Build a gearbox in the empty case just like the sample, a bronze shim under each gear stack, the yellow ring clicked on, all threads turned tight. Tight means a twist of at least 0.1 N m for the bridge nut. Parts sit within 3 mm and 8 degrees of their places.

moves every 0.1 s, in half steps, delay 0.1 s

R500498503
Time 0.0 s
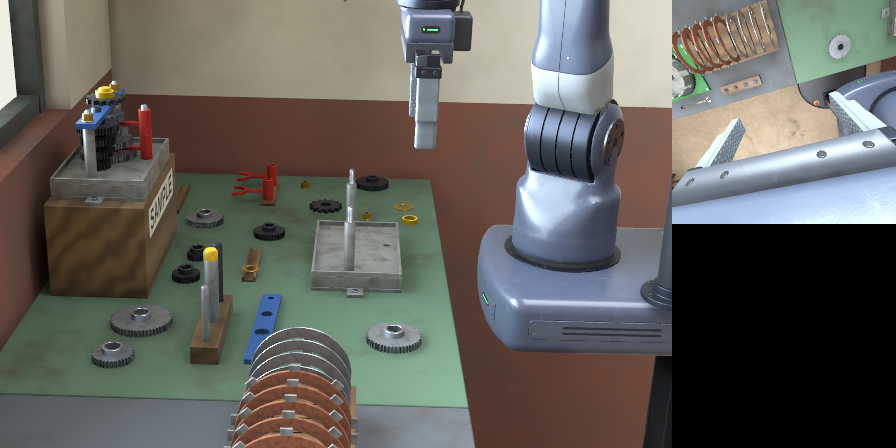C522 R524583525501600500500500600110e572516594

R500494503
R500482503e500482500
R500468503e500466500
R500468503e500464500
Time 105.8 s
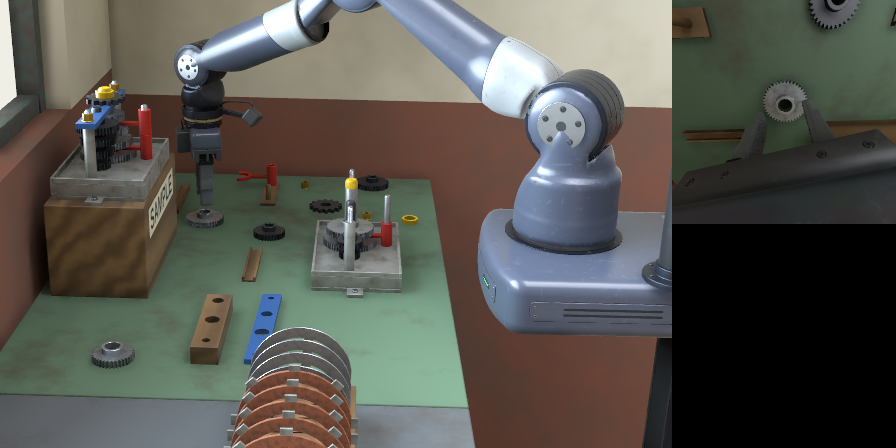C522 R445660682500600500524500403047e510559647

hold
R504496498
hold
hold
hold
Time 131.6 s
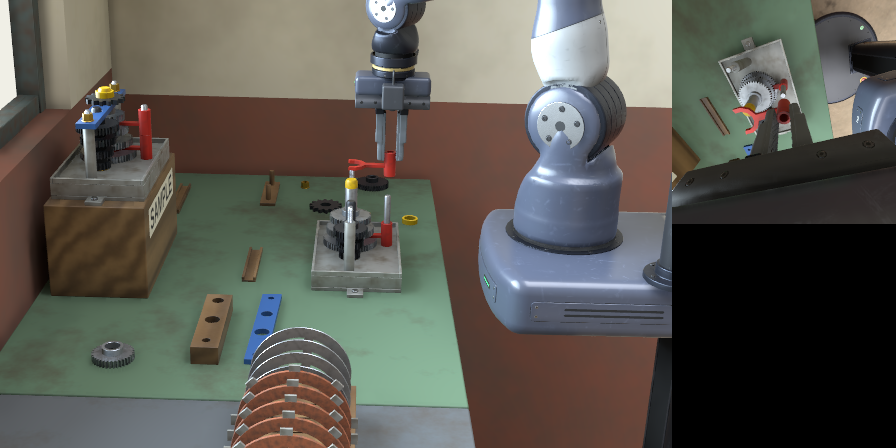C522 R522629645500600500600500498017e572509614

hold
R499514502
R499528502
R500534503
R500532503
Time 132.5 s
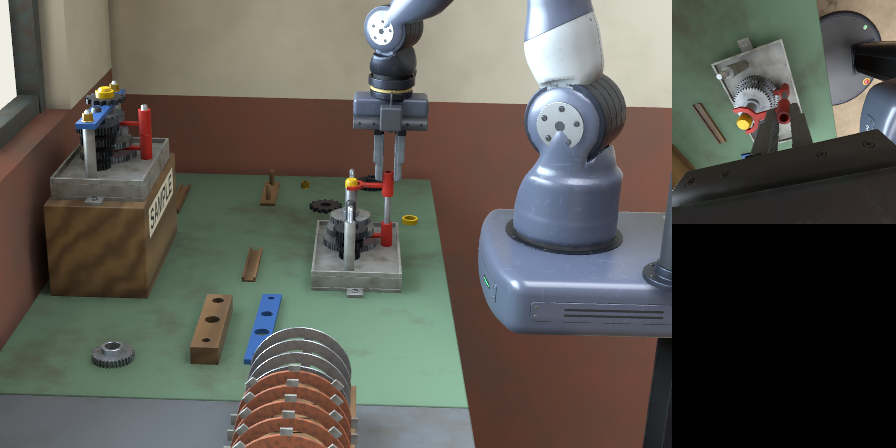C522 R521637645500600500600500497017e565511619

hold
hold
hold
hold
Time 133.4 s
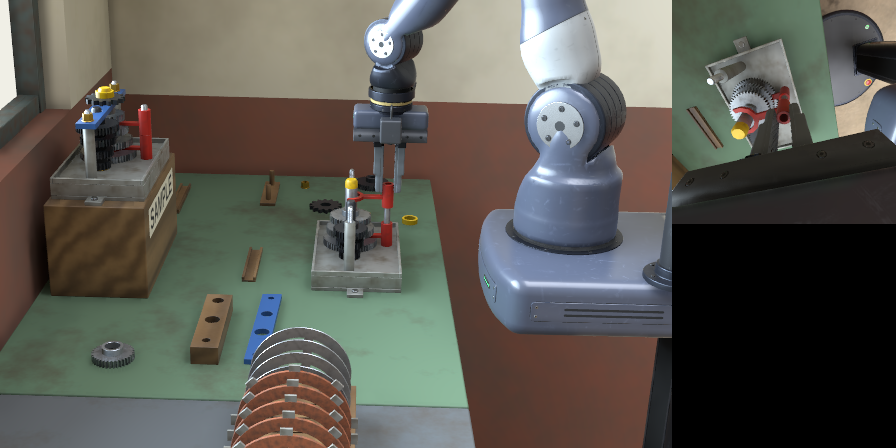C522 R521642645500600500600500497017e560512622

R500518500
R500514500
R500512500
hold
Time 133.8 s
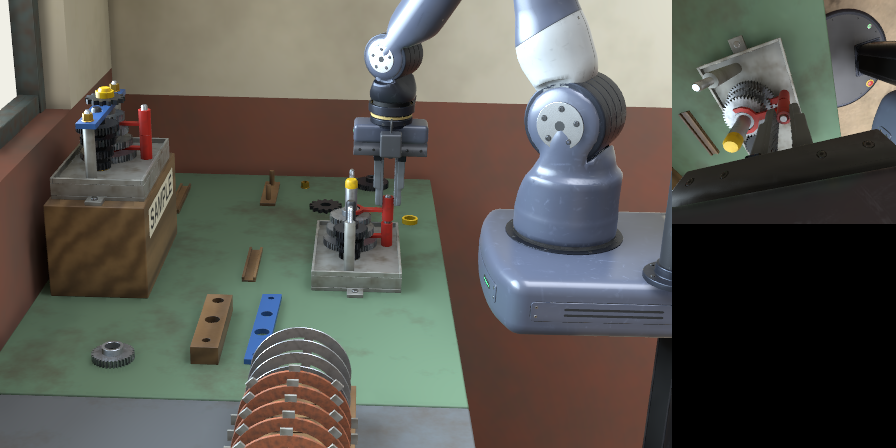C522 R522647645500600500600500497017e556514624

hold
hold
R500502500500498500510
hold
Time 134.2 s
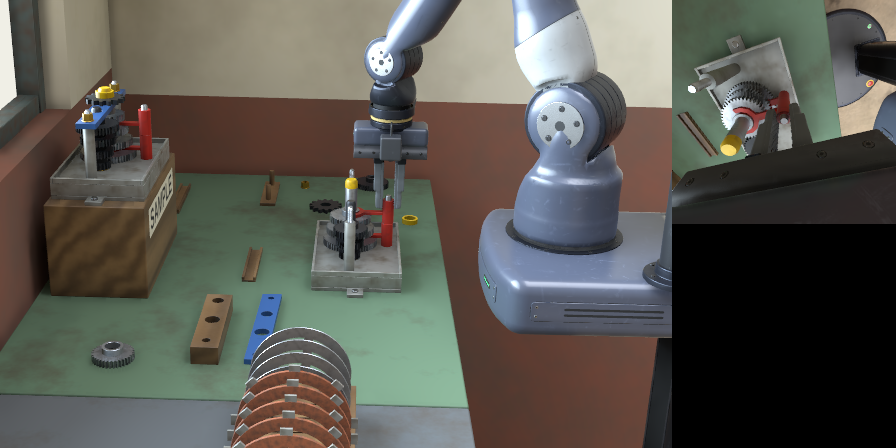C522 R522648645500600500600500498017e555514625

hold
hold
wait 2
R502482501
R502462501
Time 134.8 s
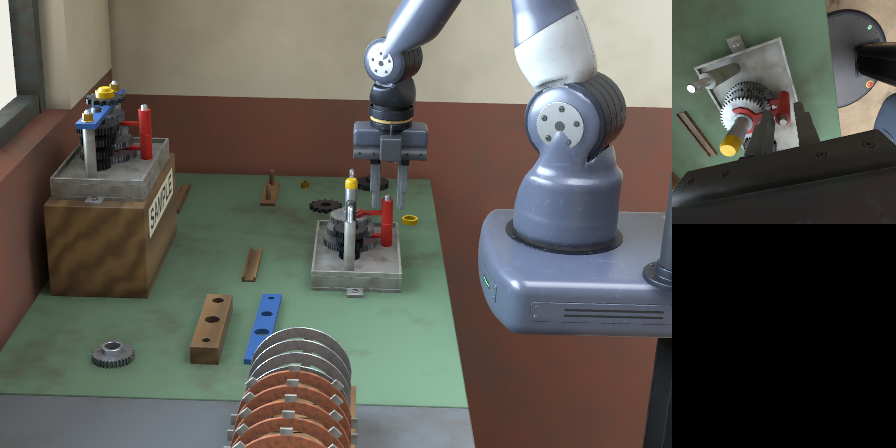C522 R522648645501600500600499498027e555514625

R500436497
R496412495500500500504
R490398487
R478398479500500500505
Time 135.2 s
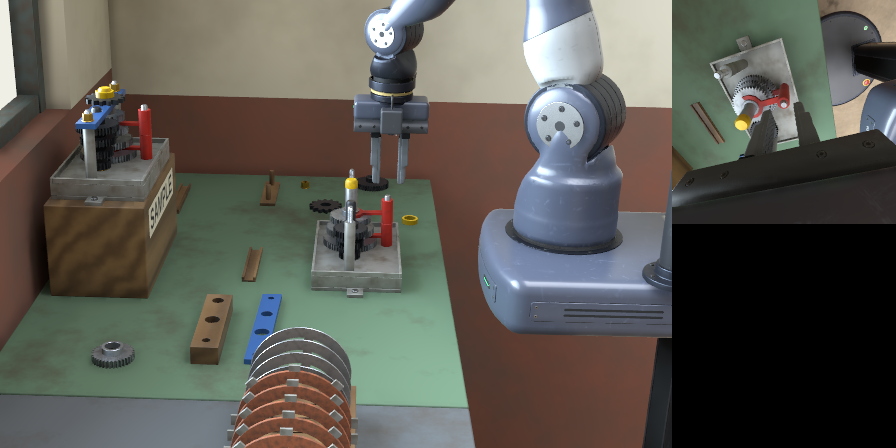C522 R521635645500600500600500498029e567510617

R460408463
R446424449
R432450437
R424474428497500500504
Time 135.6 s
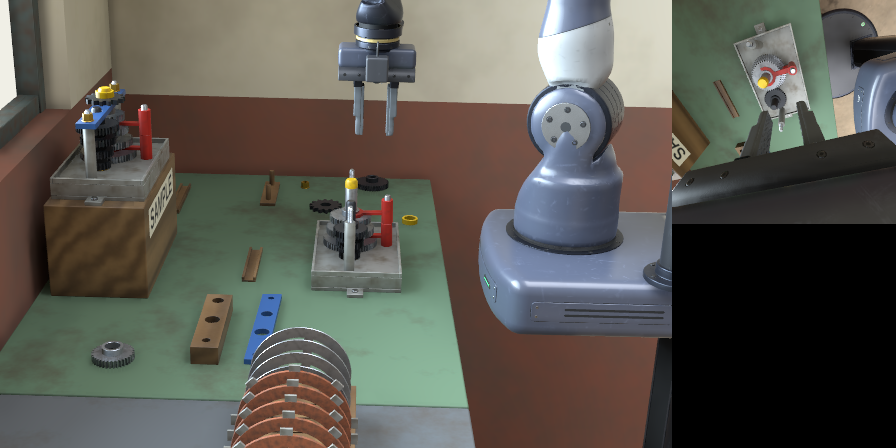C522 R513615637500600501600500499034e578509610

R420496423
R420512423499500502503
R420526423
R421534426
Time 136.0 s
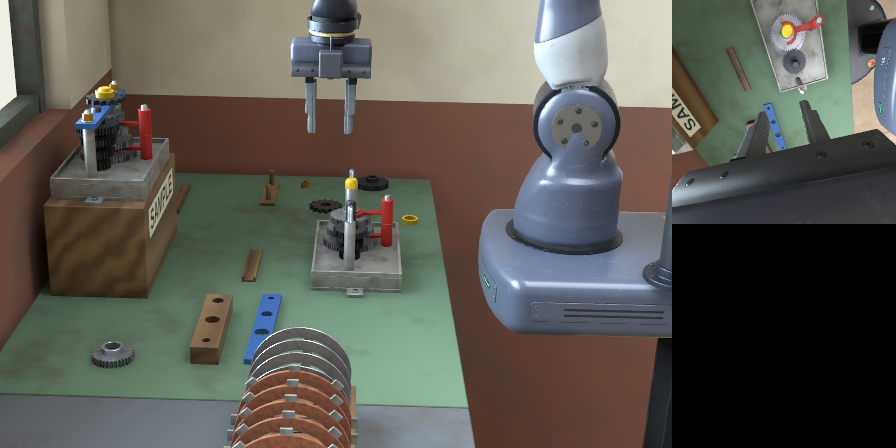C522 R496612621500600500600500499041e568510610

R424540428
R425546426499500502504
R427548428
R426552429
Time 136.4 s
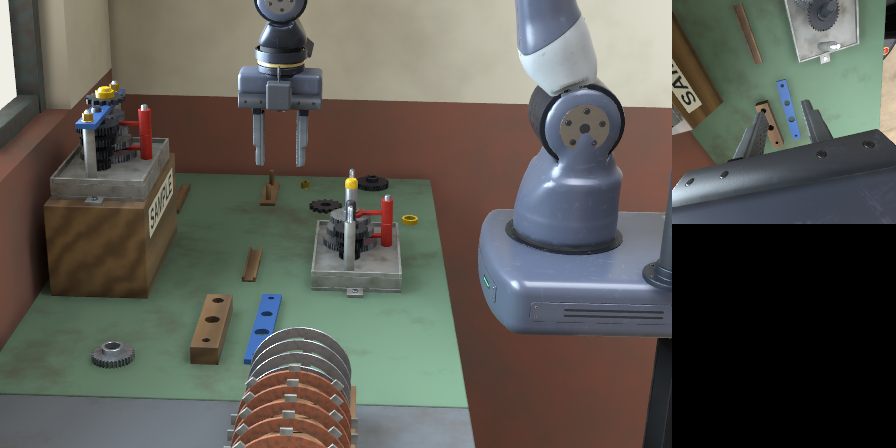C522 R482619607500600501600500499044e550514607

R427552430
R426554429
R429552432
R429554432497500500503
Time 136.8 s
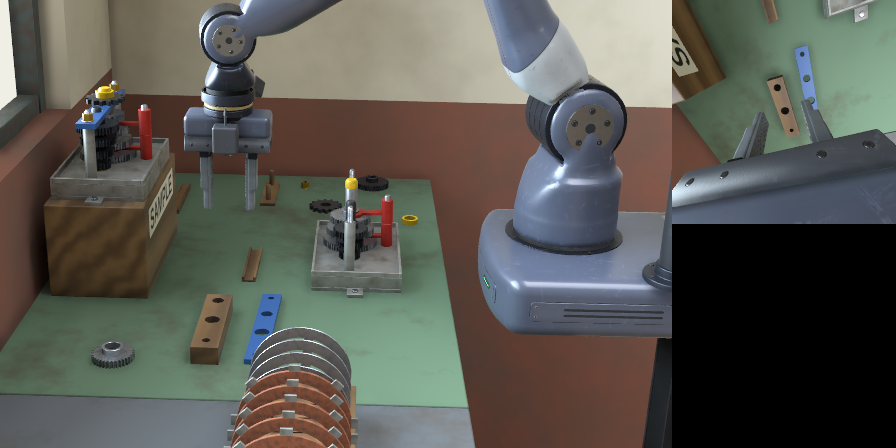C522 R464631589500600501600500499045e532524600

R428556429
R430556430
R432556431
R432560434
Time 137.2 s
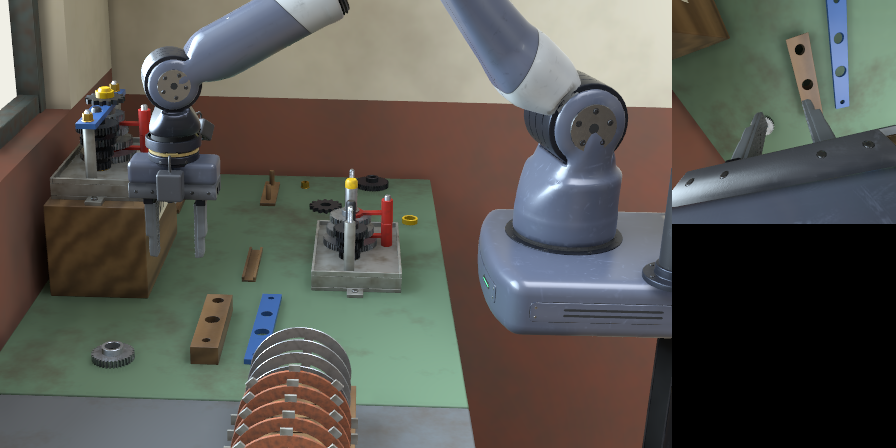C522 R448643574500600500600500499048e517538592

R436560439
R444560445
R462548461
R478536479
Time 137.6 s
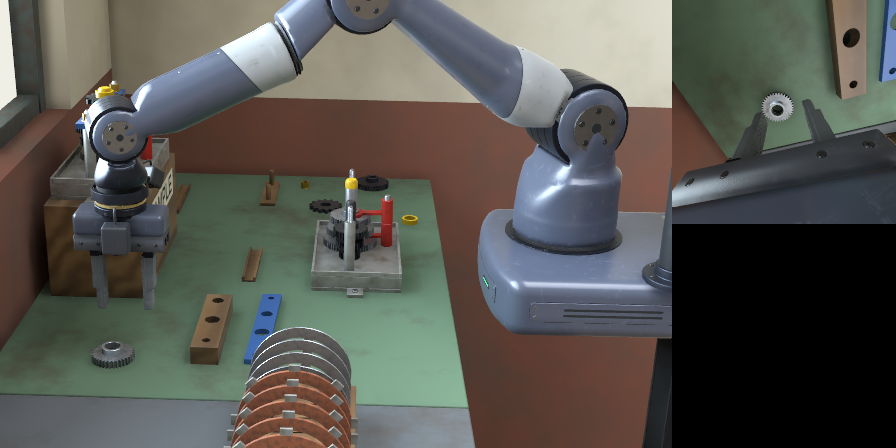C522 R434655561501600500600499499048e506557584

R492518491
R498506499
hold
hold
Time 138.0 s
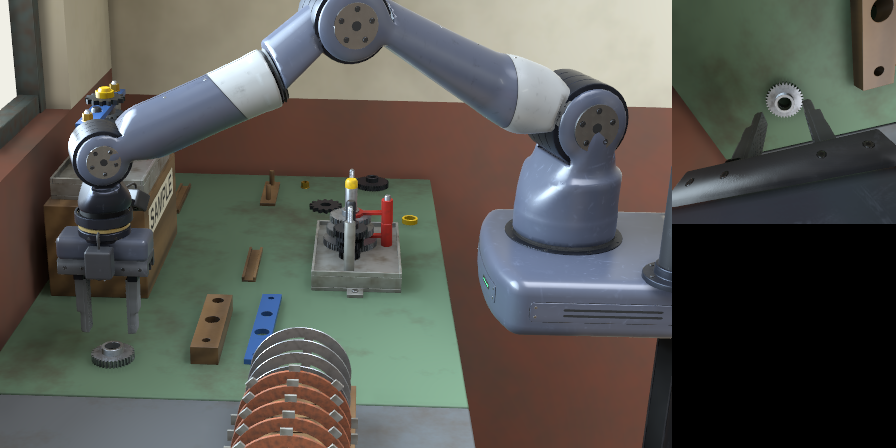C522 R431660558500600500600500499048e503563582

hold
hold
R505498504
hold
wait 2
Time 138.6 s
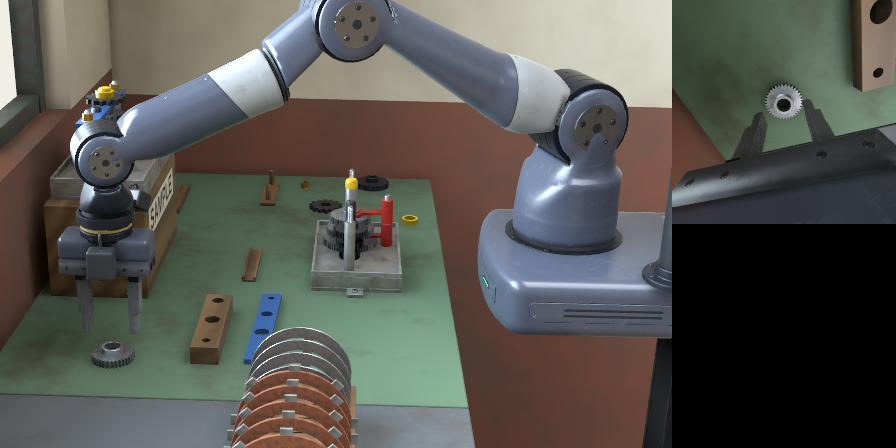C522 R431660558500600500600500499048e503563582

R500504503500502500497
R500514503500504500491
R502524504500504500500
R503530502500504500497
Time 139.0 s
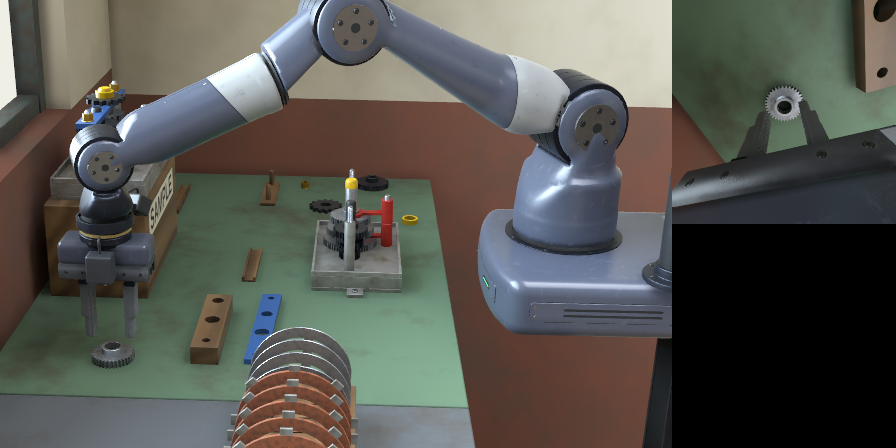C522 R431662558500600500600500497039e503564582

R502526501
R502516501
hold
hold
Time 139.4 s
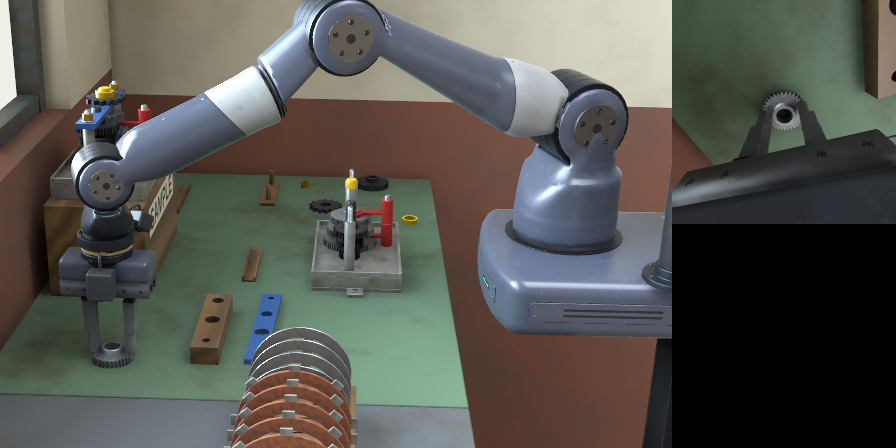C522 R431668558500600500600500495036e502567582

R502498501500500500485
hold
hold
hold
R502498501502500501492
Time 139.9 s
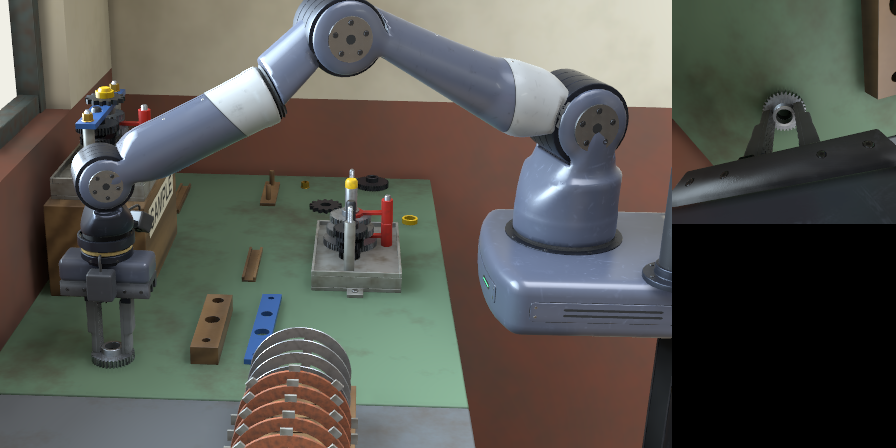C522 R431667558500600500600500495027e501567582

hold
hold
hold
R504486505
R507470510
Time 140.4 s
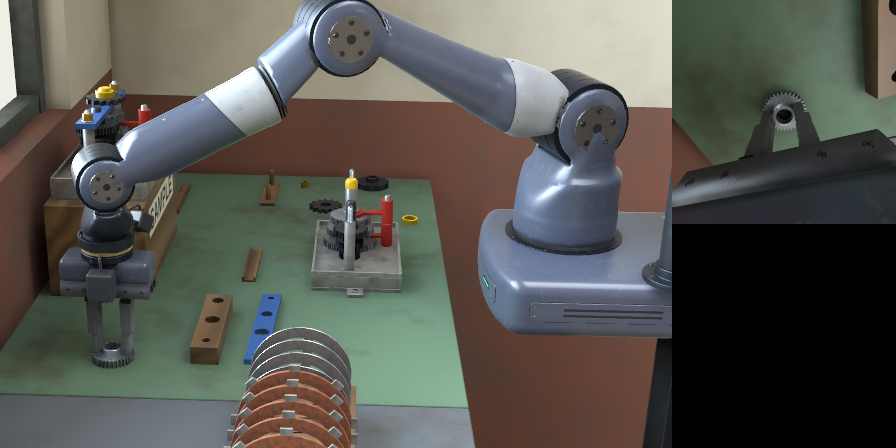C522 R431667558500600501600500495027e502567581

R522452527499500502500
R541444546
R554442561
R561448568
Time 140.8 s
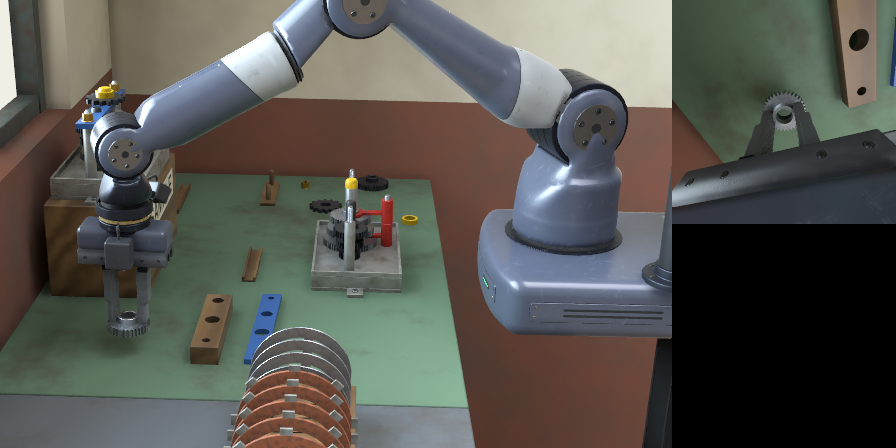C522 R437657565499600500600501495027e506556585

R565454574500498497500
R565458574
R566460575
R565462576
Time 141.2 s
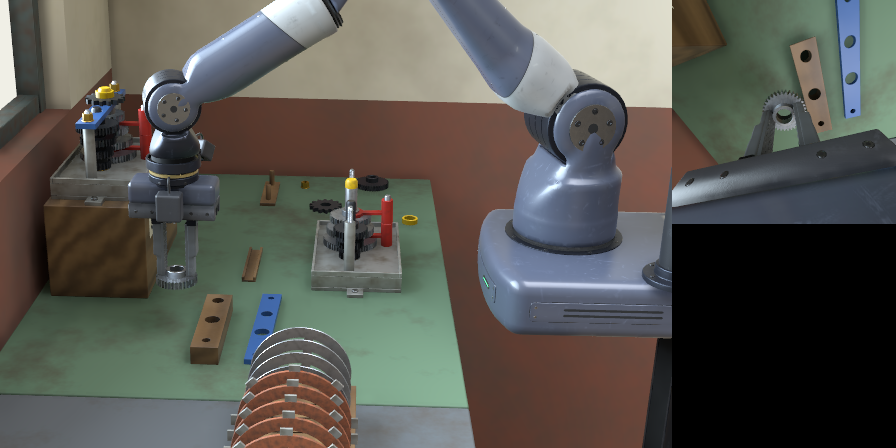C522 R451648581500600500600500496027e516539594

R565464576
R566466575
R568466576
R568466576500498500500
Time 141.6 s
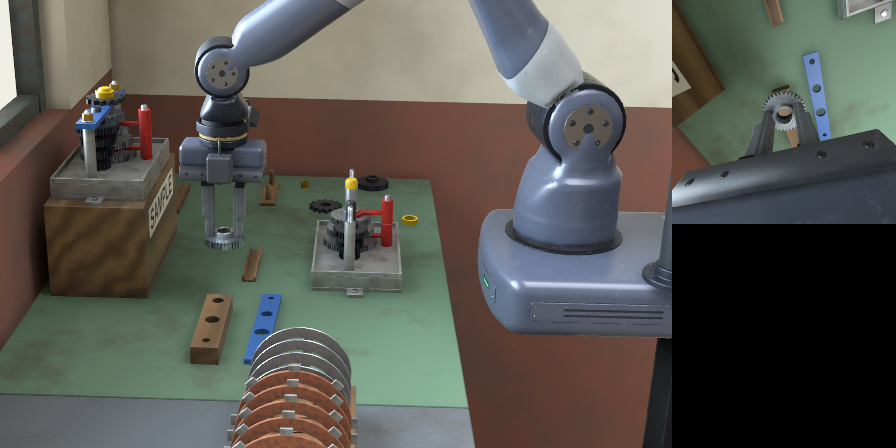C522 R465641597500600499600500496027e527527602

R568468576
R565470576
R565470576
R567470578
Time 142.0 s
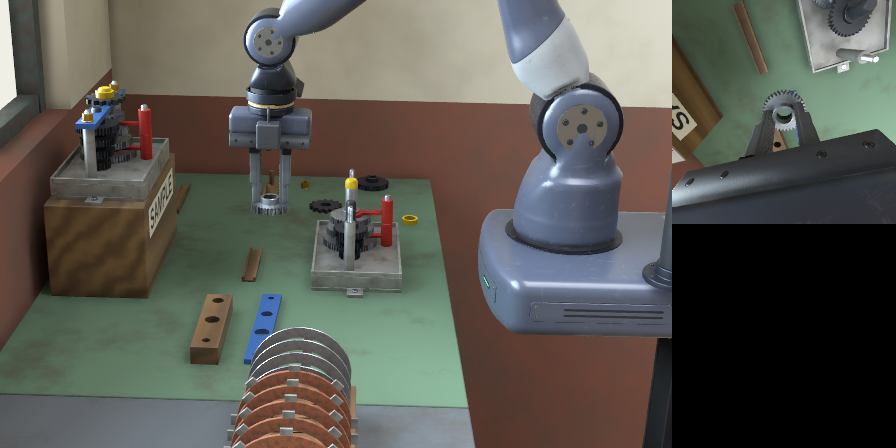C522 R478635612499600499600501497027e541518610

R568474576503498500500
R570476577
R568480579
R567486578
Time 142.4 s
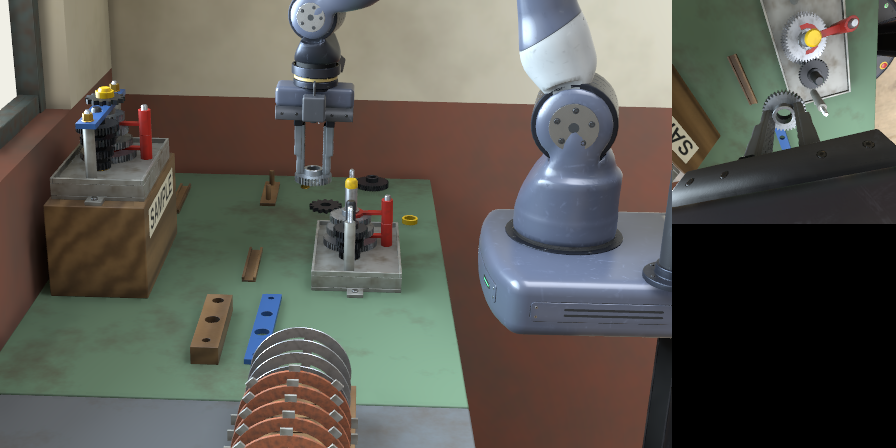C522 R495629630499600500600501498027e554513615

R560498570
R550510557
R530518537501498498500
R511520516
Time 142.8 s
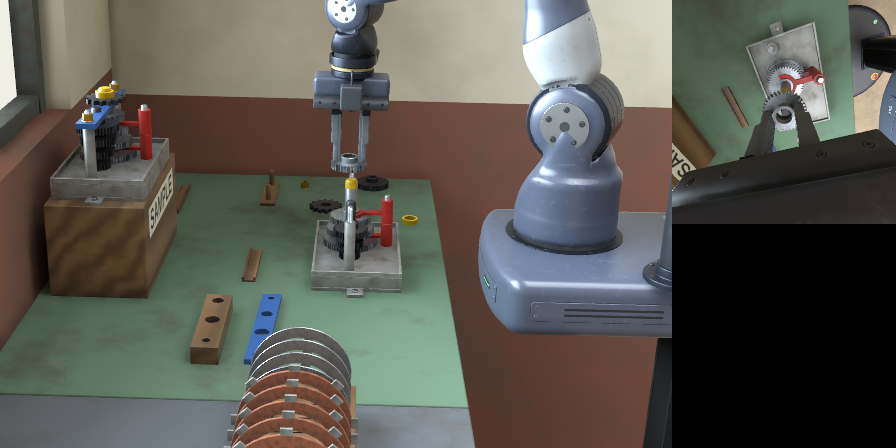C522 R507629644499600500600501498027e562511618

R502514504
hold
hold
hold
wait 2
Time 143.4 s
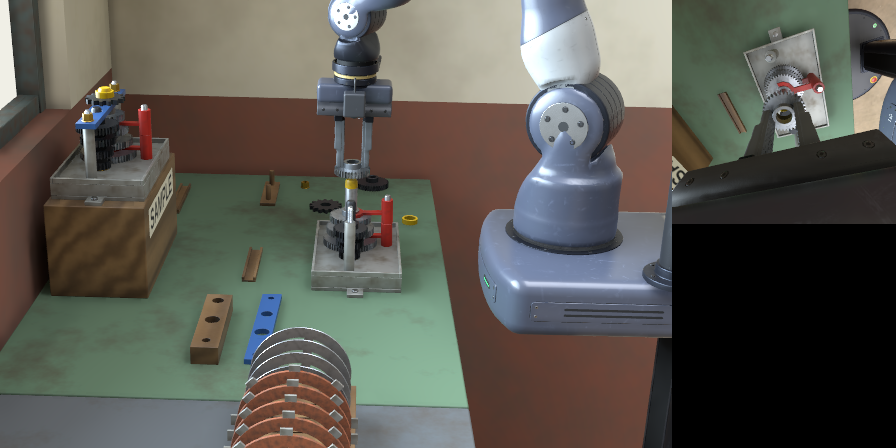C522 R507632645500600500600500499027e560512619

R498500499
hold
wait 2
R502502501
R500508503
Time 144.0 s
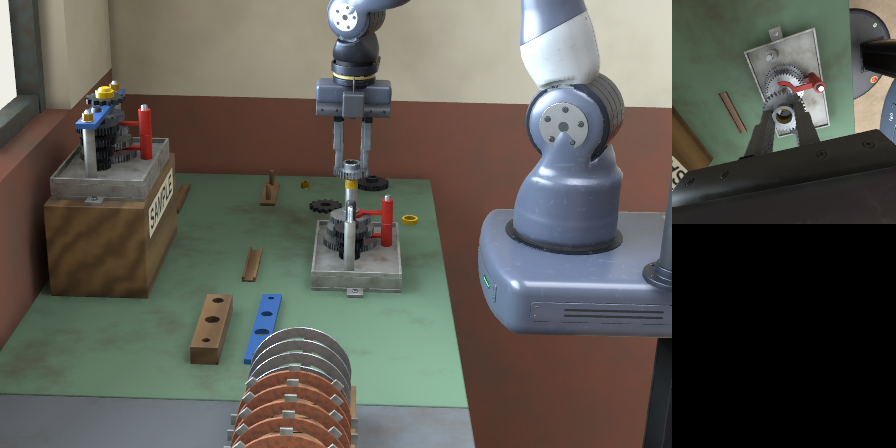C522 R507632645500600500600500499027e560512619

R500510503
R502510501
R502510501
R500510500
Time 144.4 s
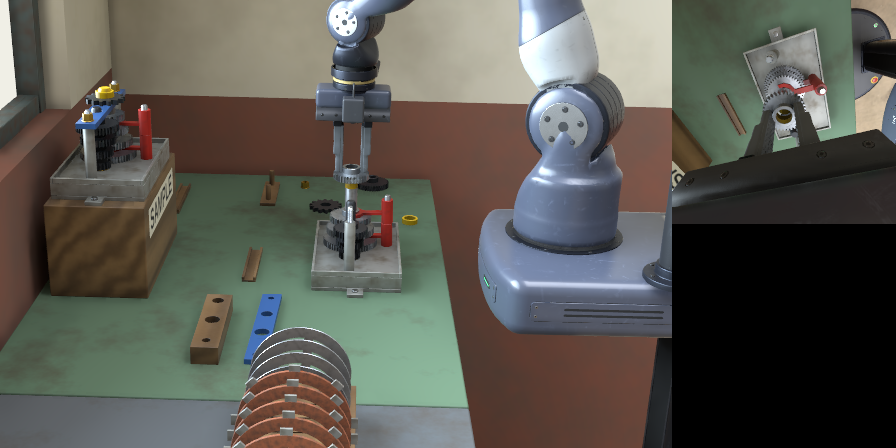C522 R507634645500600500600500499027e558513620

R500506500
hold
hold
R502512501
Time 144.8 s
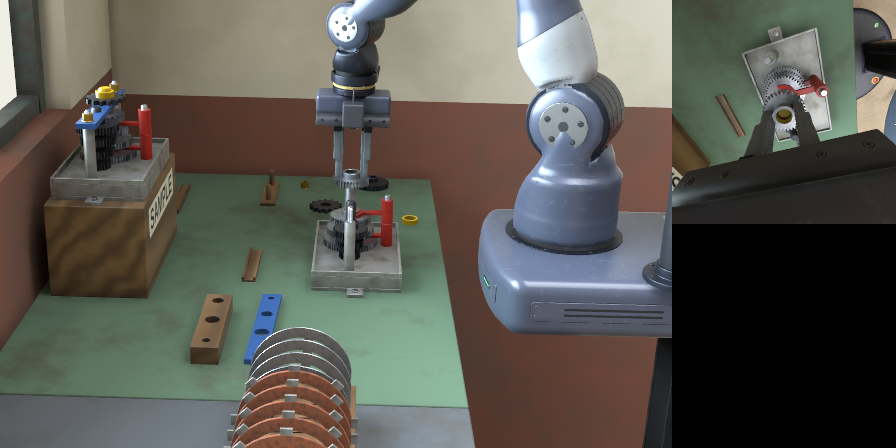C522 R507636645500600500600500499027e557513621

R500526500
R500538500
R501542498
R503532500
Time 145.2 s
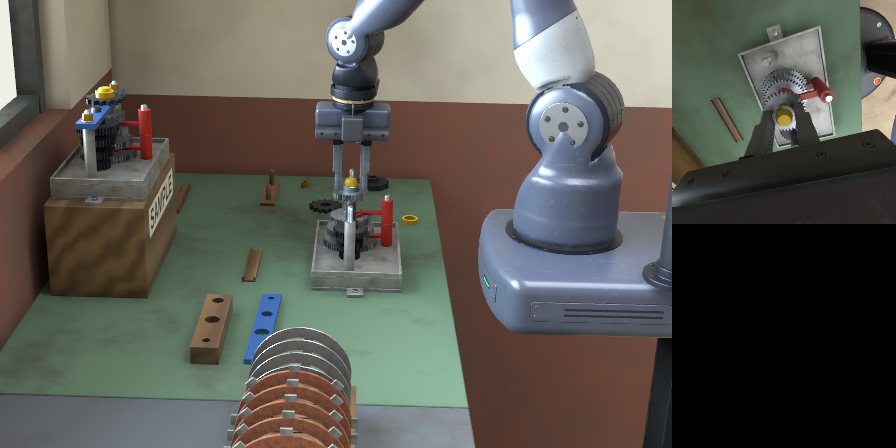C522 R507642645500600500600500499027e553515623

R502518501
R500508500
hold
hold
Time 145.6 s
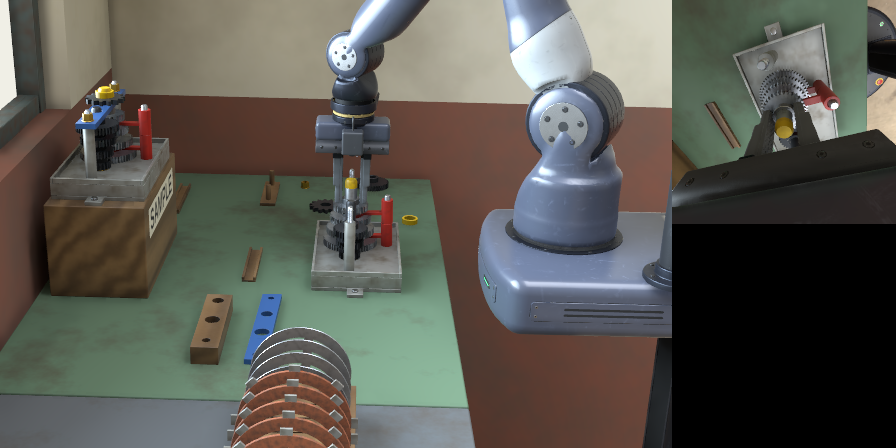C522 R507646645500600500600500499027e549517625

hold
R502498501500500500510
hold
hold
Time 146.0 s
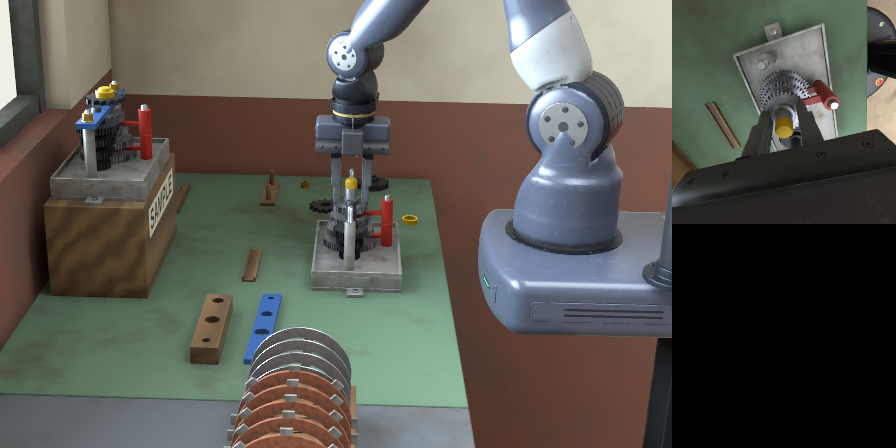C522 R507646645500600500600500499032e549517625

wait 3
R500486500
R500468500
R502446501
R502436507
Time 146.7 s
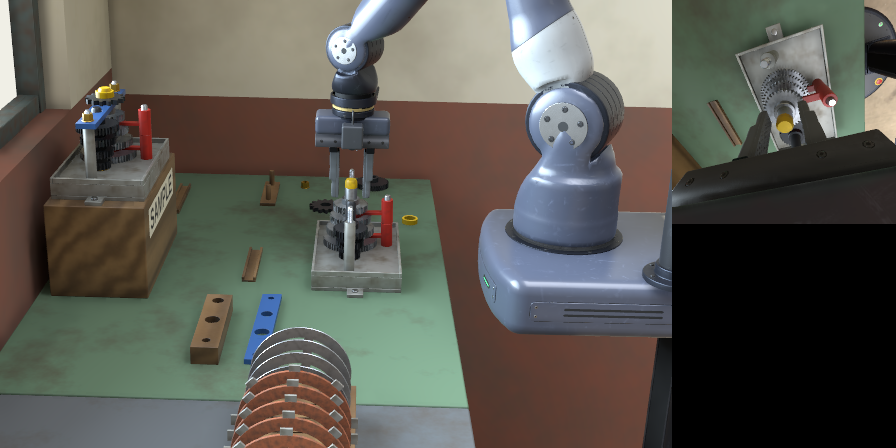C522 R507643645500600500600500499037e551515623

R506448532
R508468559498500499503
R512492584
R512508601
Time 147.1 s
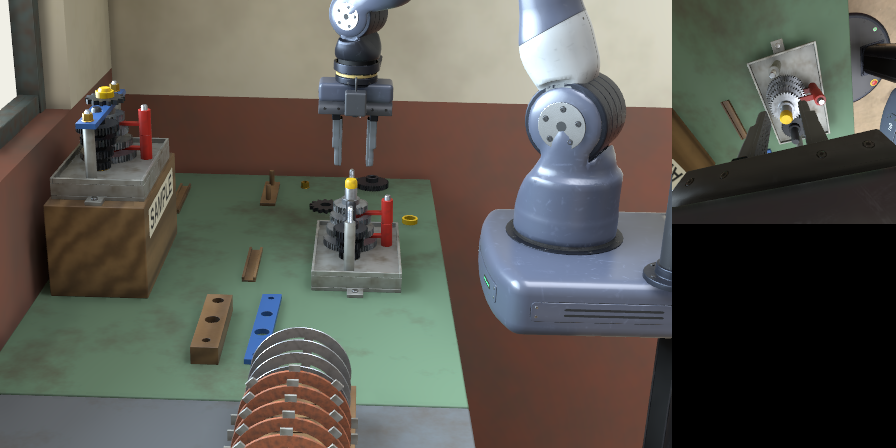C522 R508632652500600500600500499040e559513622

R512518607
R514524608
R515528606
R515532604503502500503
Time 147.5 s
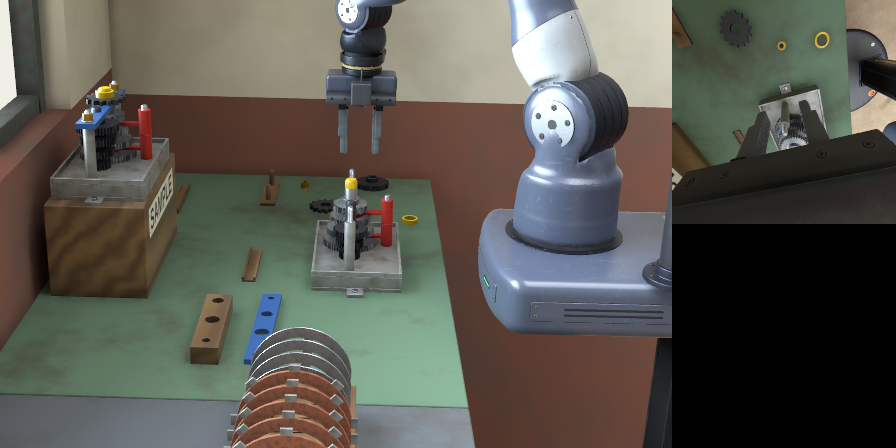C522 R511635675500600499600500499040e555517634

R512532604
R512534604
R513536602
R513536602
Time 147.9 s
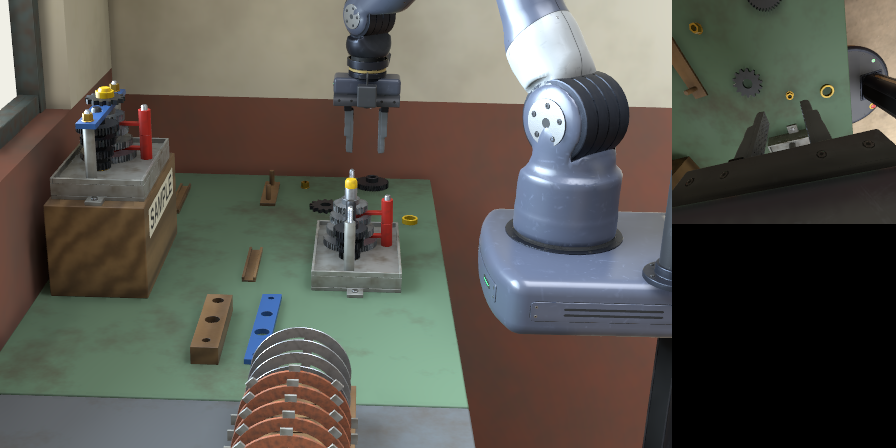C522 R513642697500600499600500498043e551525649

R513538602
R512540601
R512542591
R512544581
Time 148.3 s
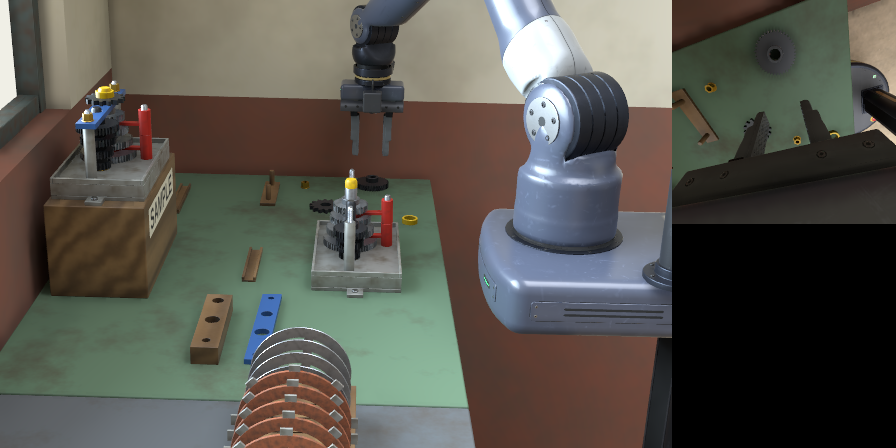C522 R516651720500600499600500498043e549536665

R506540555
R503530530
R500514510
hold
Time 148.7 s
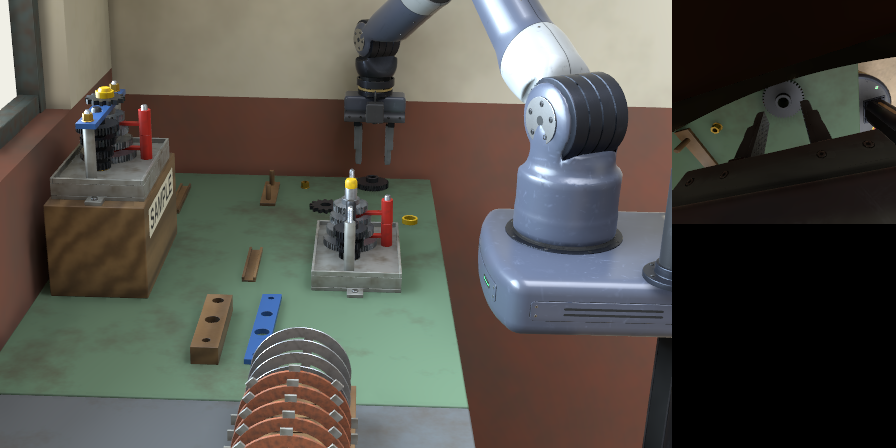C522 R518659733500600499600500498043e548547674

hold
hold
R501500498
hold
R502500497
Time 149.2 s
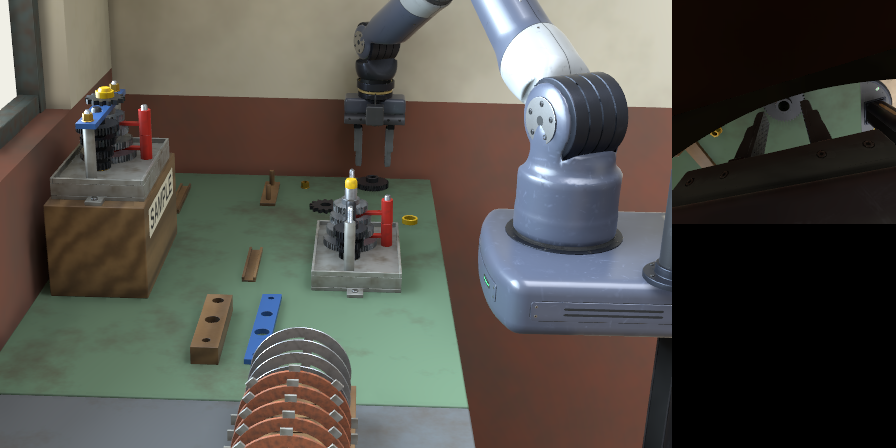C522 R518660733500600500600500498043e548547675

hold
hold
hold
R498504499500498500497
R498514499500494500492
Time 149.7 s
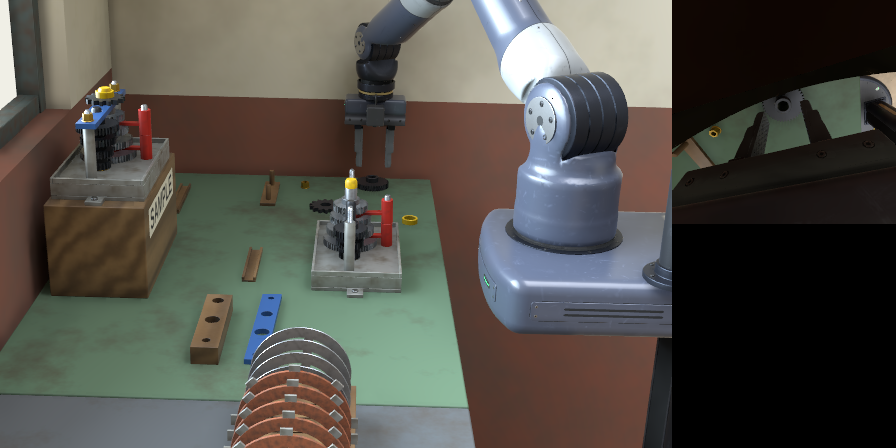C522 R518660733500600500600500498043e548547675

R500526500500494500500
R501530498500494500497
R501524498
R501516498
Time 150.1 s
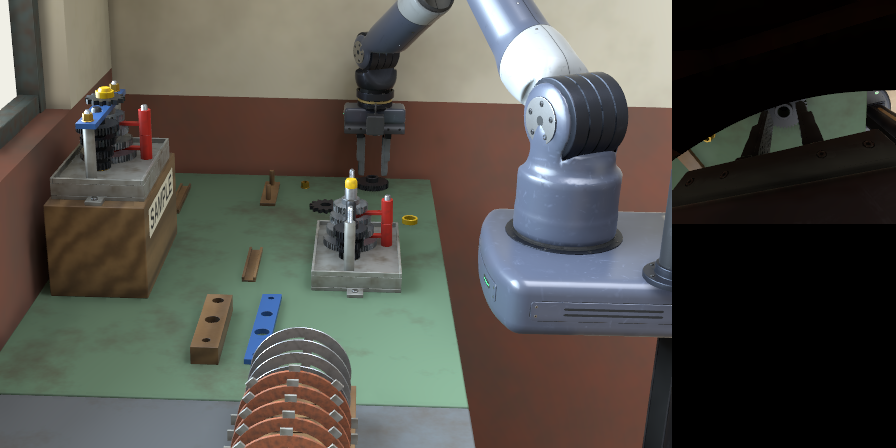C522 R518665733500600500600500502032e547550676

hold
hold
R501498498500500500485
hold
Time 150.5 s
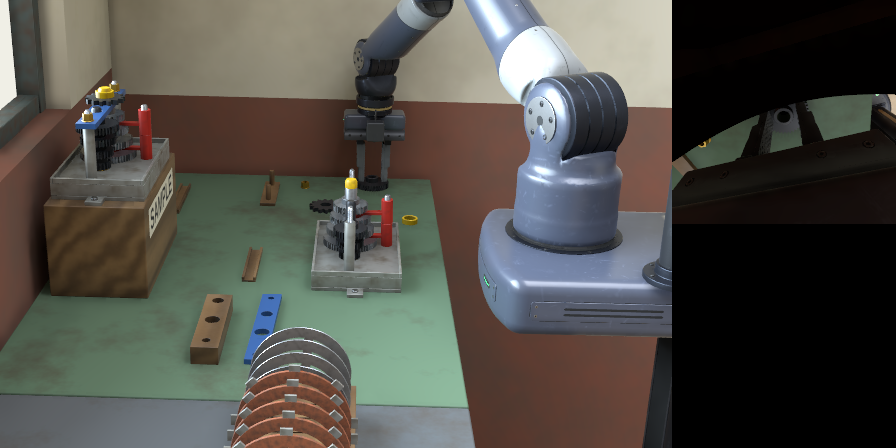C522 R518667733500600500600500503032e547552677

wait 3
R500500497500500500490
hold
hold
R500486497
R500468493
R498444473
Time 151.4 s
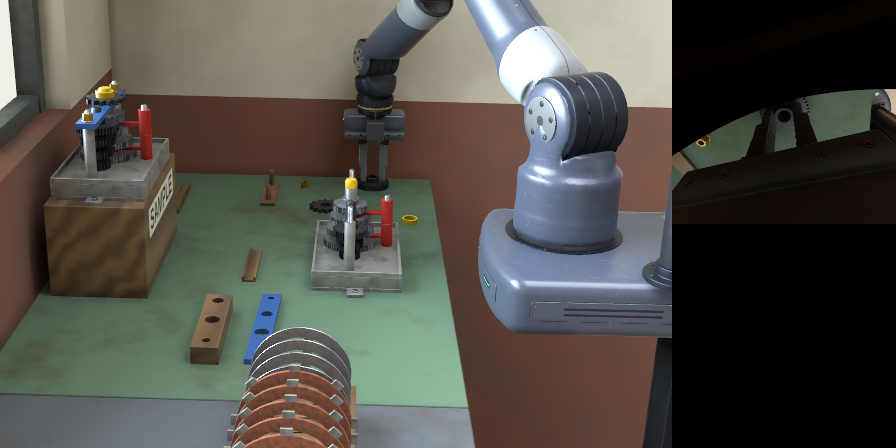C522 R518667733500600499600500503023e547551677

R496430449
R493430430500502500500
R492436414
R492446407
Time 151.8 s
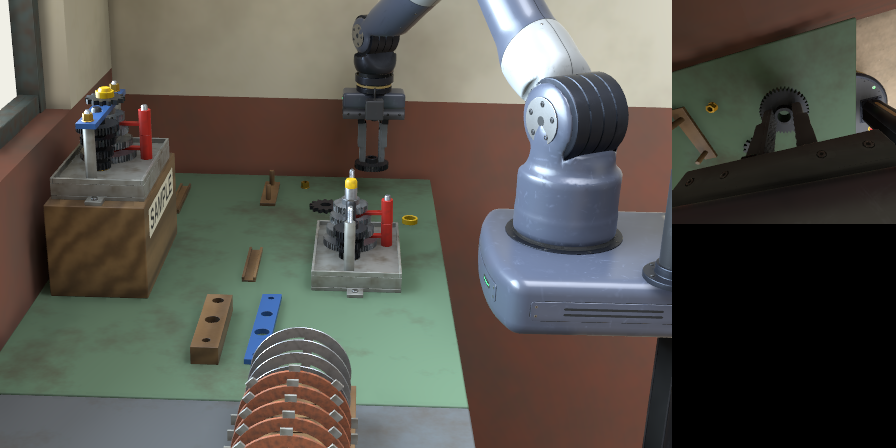C522 R517654723500600500600500502023e549539667

R492452404
R489456402500502500500
R488458399
R491462398
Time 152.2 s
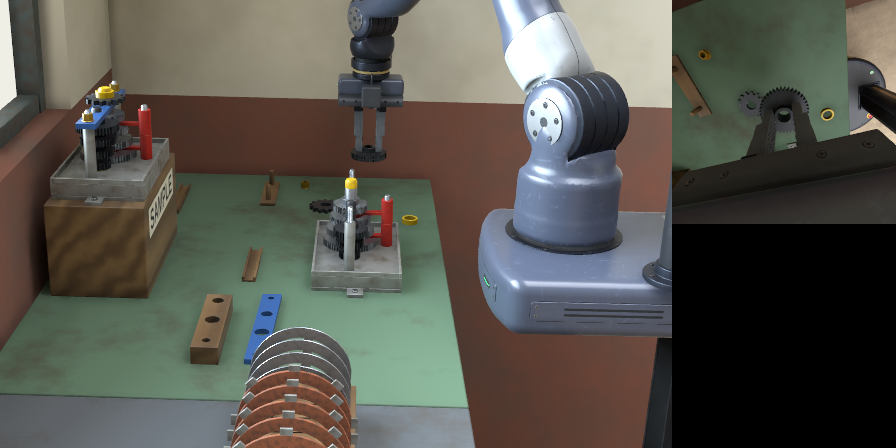C522 R514643703500600500600500501023e551526652

R491466398
R490468397
R490468397500502500500
R490470397
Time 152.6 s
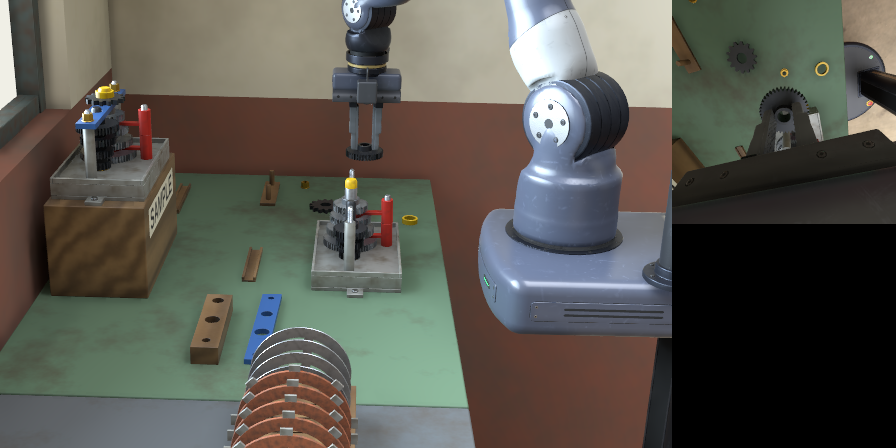C522 R512636680500600501600500501023e555518637

R490472397497502500500
R489476394
R489480394
R489486394
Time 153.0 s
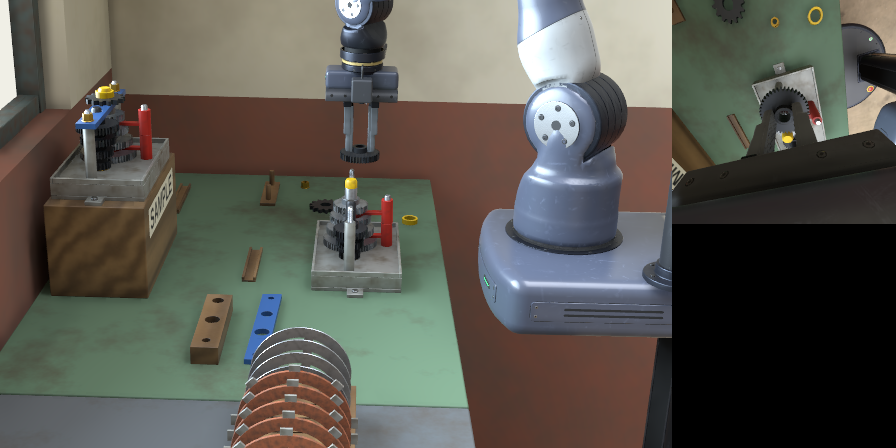C522 R510630658500600500600500499023e560512623

R488496396
R490516410499502502500
R492532427
R495536456
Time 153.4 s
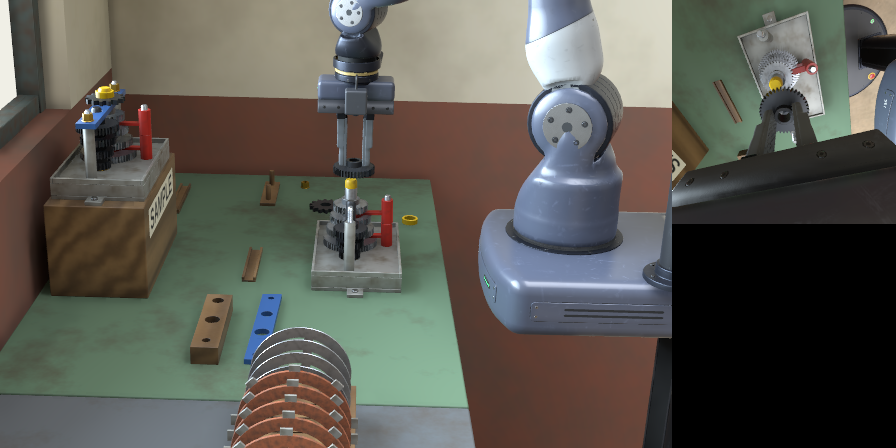C522 R508630636500600501600500499023e564511615

R496530485
R498518499
hold
hold
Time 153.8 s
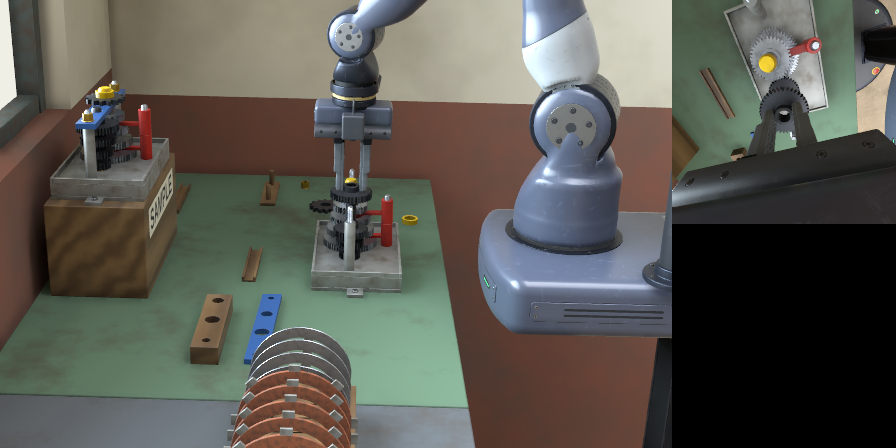C522 R507636630500600500600500498023e559512615

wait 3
R499498502
hold
hold
R502498501
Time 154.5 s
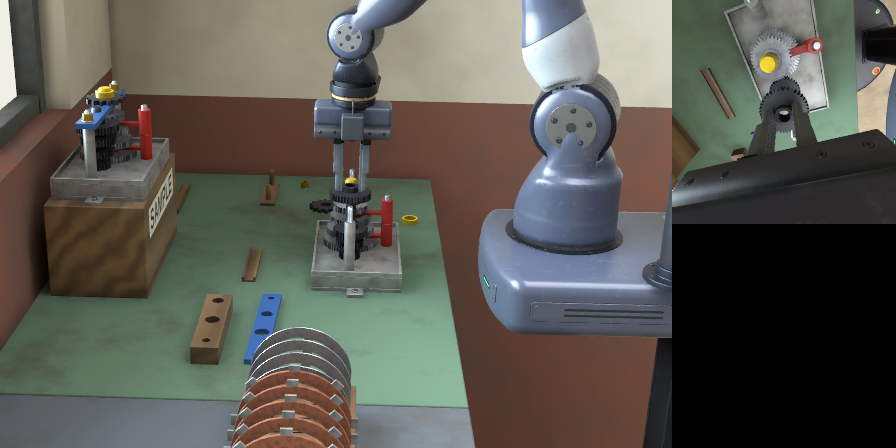C522 R507636631500600500600500498023e558512615

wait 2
R502500504
R502502507
R502506504
R502510501
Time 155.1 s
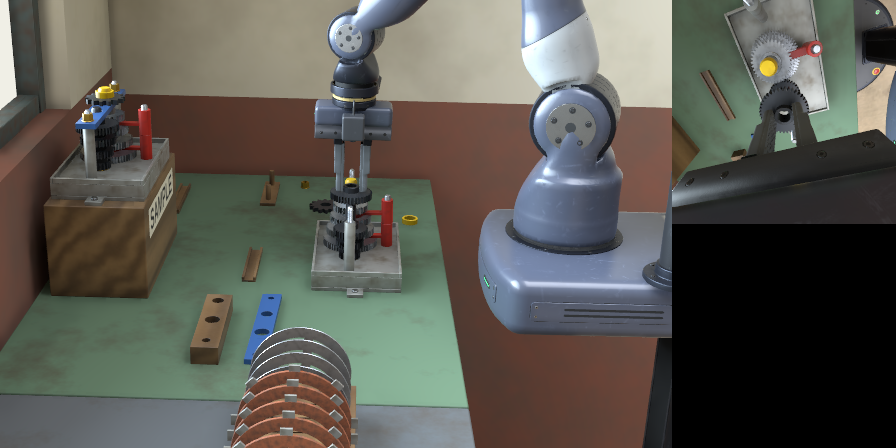C522 R507637631500600500600500498023e558512616

R500512500
R500510500
hold
R502500501
